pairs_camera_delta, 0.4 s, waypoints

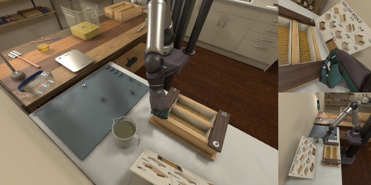R 95 97 625, -5 65 75, 28 74 -62, 9, tips 18 30 107, 18 63 108, 6 45 65, -10 42 58, -22 41 52. Base. Camera 625, 5 -65 -76

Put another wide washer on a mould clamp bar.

position x=+0 y=+0 z=+0 grip=+4 thumb thumb_x=+0 thumb_y=-4 thumb_z=+1 index index_x=+0 index_y=+4 index_z=+0 middle middle_x=+0 middle_y=+0 middle_z=+0 ring ring_x=+0 ring_y=-1 ring_z=+0 little little_x=+0 little_y=+0 little_z=+0
